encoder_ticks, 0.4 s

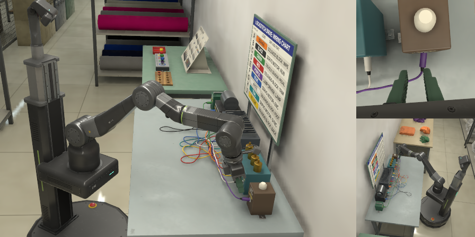R joints 0 60 27 9 78 -33, 829 -23 91, 25 16 -96, 54 -84 0, 25. Torso joints 296. Base. Camera 1137 -1179 921, -40 81 -43, 88 47 5
2043,2734,2361,2152,2932,1675,25,296,0,0,2048

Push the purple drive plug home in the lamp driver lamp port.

2055,2771,2294,2154,2962,1668,25,296,0,0,2048
